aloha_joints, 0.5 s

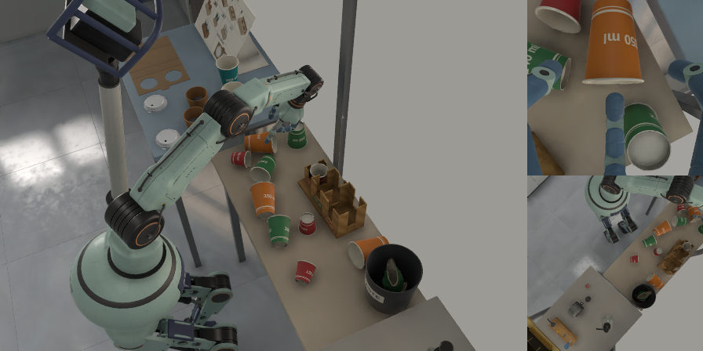R joints -36 50 55 12 81 -12, 415 412 96, -39 10 -92, 67 71 -20, 75, tips 0 -65 147, 57 33 146, 5 -3 135. Torso joints 148. Base. Camera 249 -868 1437, 5 63 -77, 99 -15 -6
[-0.631, 0.866, 0.962, 0.205, 1.417, -0.203, 0.53, 0.000, -0.065, 0.147, 0.057, 0.033, 0.146, 0.005, -0.003, 0.135, 0.148, 0.000, 0.000, 0.000]

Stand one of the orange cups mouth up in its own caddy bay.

[-0.623, 0.911, 1.001, 0.207, 1.336, -0.228, 0.53, 0.000, -0.065, 0.147, 0.056, 0.033, 0.147, 0.005, -0.002, 0.135, 0.148, 0.000, 0.000, 0.000]
